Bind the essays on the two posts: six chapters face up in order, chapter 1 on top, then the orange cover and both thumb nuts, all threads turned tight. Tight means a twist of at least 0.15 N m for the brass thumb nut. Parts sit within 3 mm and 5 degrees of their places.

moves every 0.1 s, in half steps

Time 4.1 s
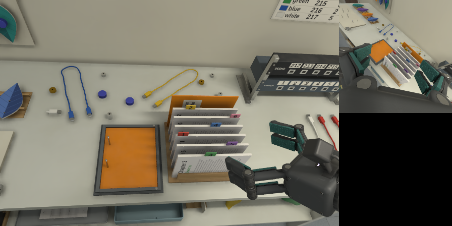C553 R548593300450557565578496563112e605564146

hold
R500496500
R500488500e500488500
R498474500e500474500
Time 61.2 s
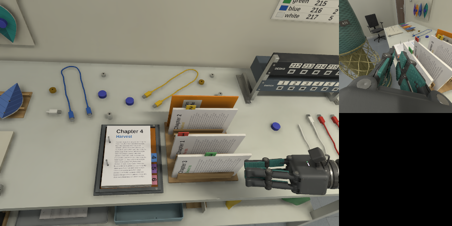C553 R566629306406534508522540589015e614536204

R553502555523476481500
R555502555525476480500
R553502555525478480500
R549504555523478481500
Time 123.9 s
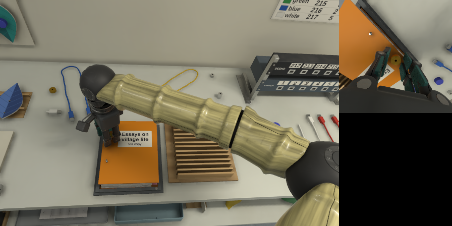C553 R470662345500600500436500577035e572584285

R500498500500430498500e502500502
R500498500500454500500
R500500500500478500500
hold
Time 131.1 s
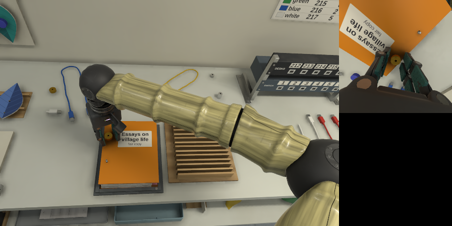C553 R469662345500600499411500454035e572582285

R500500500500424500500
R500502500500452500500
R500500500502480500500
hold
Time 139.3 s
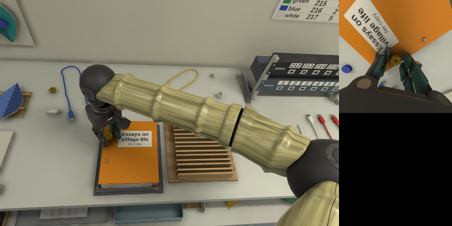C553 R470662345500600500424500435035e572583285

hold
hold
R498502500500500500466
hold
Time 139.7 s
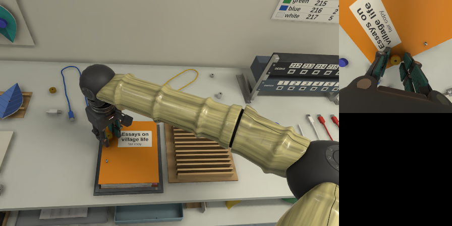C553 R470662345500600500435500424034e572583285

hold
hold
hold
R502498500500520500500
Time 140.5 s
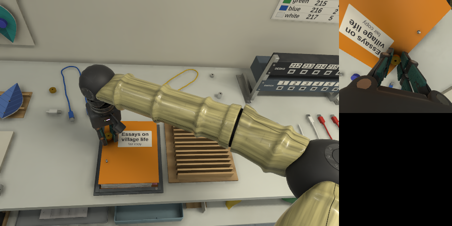C553 R469662345500600500407500464021e572583285

R502498500500606500500
R502498500500606500500e500502500
R502498500500606500500
R502498500500604500500e500504500
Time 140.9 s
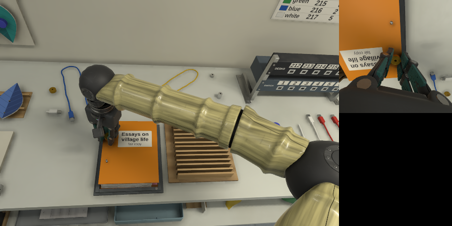C553 R469662345500600500408500540021e572583285

R502498500500604500500
R502498500500604500500
R502498500500604500500e500506500
R502498500500606500500
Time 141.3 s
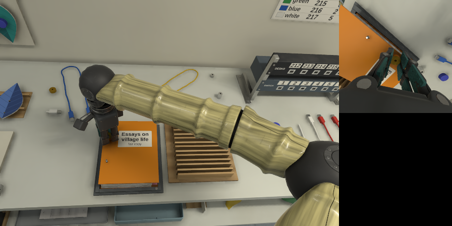C553 R469662345500600500453500588021e572584285

R502498500500606500500
R502498500500604500500e500502500
R502498500500602500500
R502498500500604500500
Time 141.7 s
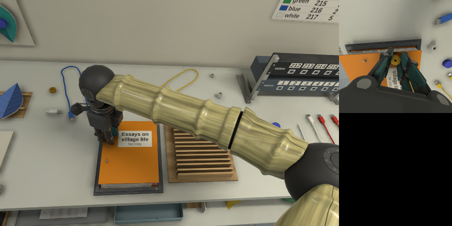C553 R469662345500600500528500596021e572585285

R502498500500604500500e500504502
R502498500500604500500
R502498500500604500500
R502498500500604500500e500502500
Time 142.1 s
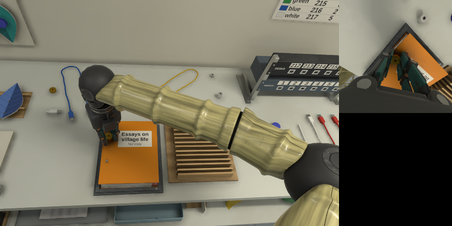C553 R469662345500600500591500540021e572585285

R502498500500604500500
R502498500500604500500
R502498500500604500500
R502498500500604500500
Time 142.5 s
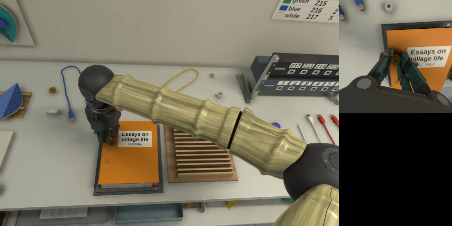C553 R469662345500600500594500465021e572585285

R502498500500604500500
R502498500500604500500
R502498500500604500500
R502498500500604500500
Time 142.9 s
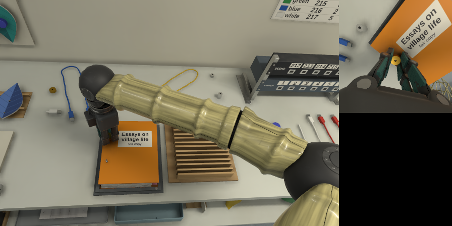C553 R469662345500600500551500414021e572584285

R502498500500596500500
R502498500500582500500
R502498500500558500514
R502498500500528500500
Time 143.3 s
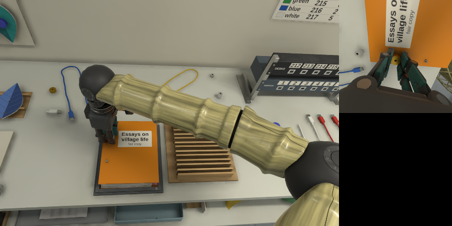C553 R469662345500600500488500401021e572584285

hold
hold
hold
hold
R500500500500472500500
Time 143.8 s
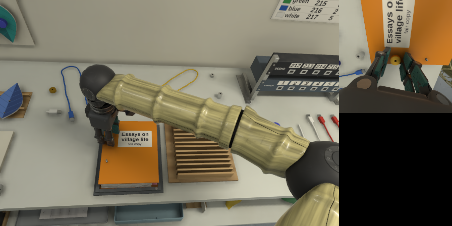C553 R470662345500600500481500402035e572583285

R500500500500444500500
R498500500500420500500
R498498500500404500500
R500498500500398500500
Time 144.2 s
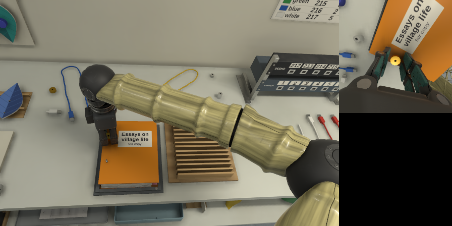C553 R469662345500600500536500407035e572582285

R500500500500398500500e508538498
R500500498500396500500
R502502500500396500500
R500498500502396500500
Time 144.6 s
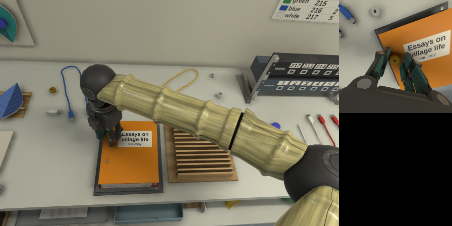C553 R470662345500600500591500458035e573586285

R498500498500396500500e498500502
R500500500500396500500
R500500500500398500500
R500500500500398500500e500498502
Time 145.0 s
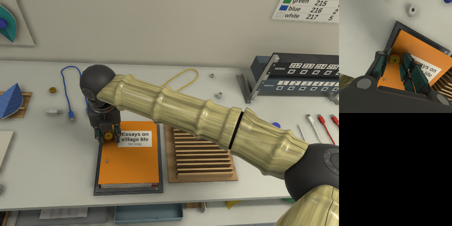C553 R470662345500600500595500533035e573585285

R498500500500396500500
R500500500500396500500e502500500
R500500500500396500500
R500500500500396500500
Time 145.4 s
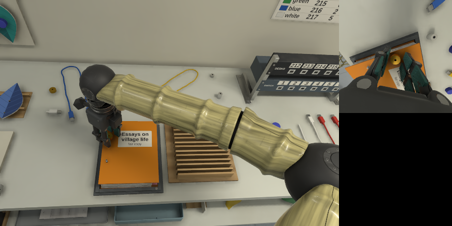C553 R470662345500600500544500590035e572585285

R500500500500398500500e500498500
R500498500500398500500
R500498500500396500500
R500498500502396500500e500500500
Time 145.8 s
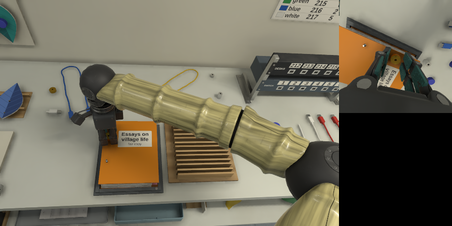C553 R470662345500600499469500595035e572583285

R500500500502396500500
R500502500500396500500
R500500500500396498500e500498500
R498498500500396498500
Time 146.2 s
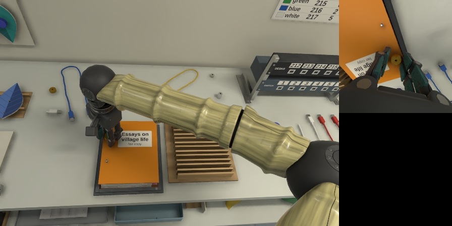C553 R470662345500600500416500555035e572583285

R498498500500398500500
R500498500500398500500
R500502500500396500500e500500500
R500500500500396500500
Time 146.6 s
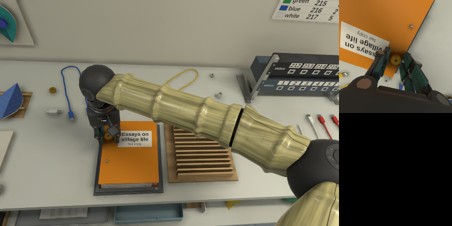C553 R470662345500600500402500481035e572582285

R500500500500410500500e500502500
R500500500500426500500
R500500500500452500500
R500500500500480500500
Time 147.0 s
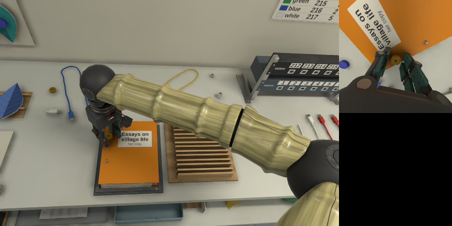C553 R470662345500600500433500426035e572582285

hold
R500500498500500500465
hold
hold
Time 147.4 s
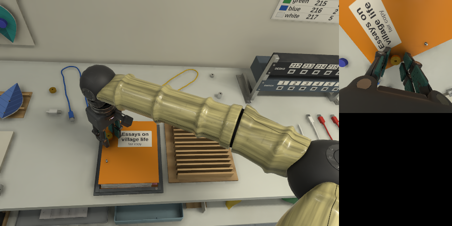C553 R470662345500600500435500424035e572582285

hold
hold
hold
hold
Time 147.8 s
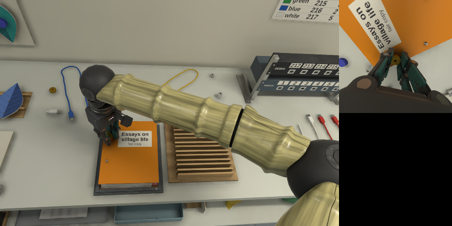C553 R469662345500600500435500424020e572582285

R500500500500520498500
R500500502500546498500e500504504
R500500502500572500500
R502500502500592500500
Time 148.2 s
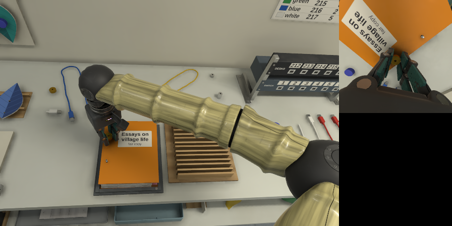C553 R469662345500600500415500448020e572583285

R502500502500602500500e500500500
R502500502500604500500
R502500502500604500500e504504498
R502500502502604500500
